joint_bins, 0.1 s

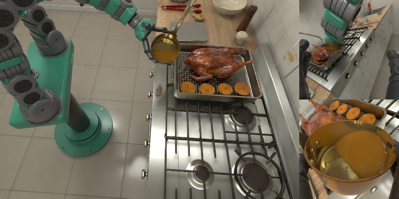R joints -37 4 7 28 99 -21 47, 657 -118 199, 70 -43 -57, -69 -62 -38, 122, tips 0 -71 146, 12 70 147, -12 67 147. L joints 51 -3 9 36 56 31 -66, 384 133 316, 40 -91 -9, -85 -33 -41, 126, tips 0 75 145, 12 -74 147, -12 -74 147. Camera 502 -686 771, 9 48 -87, 99 -14 2

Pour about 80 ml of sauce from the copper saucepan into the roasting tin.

128 128 128 128 128 128 127 218 128 128 128 128 128 128 128 128 128 128 128 128 128 128 128 128 255 128 128 128 128 128 128 128 128 128
